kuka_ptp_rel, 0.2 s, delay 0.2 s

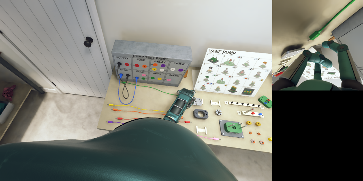R joints 18 20 66 -13 -70 -26, 605 -170 890, 78 -9 -62, 61 33 72, 35, tips 0 30 106, 20 12 152, -21 12 152. Torso joints 811. Base. Head 18 61. Camera 93 21 1688, 47 16 -87, 32 -95 0

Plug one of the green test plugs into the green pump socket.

PTP_REL {A1 -1.80, A2 0.00, A3 0.69, A4 0.13, A5 -2.89, A6 8.99}
GRIP(34.5)
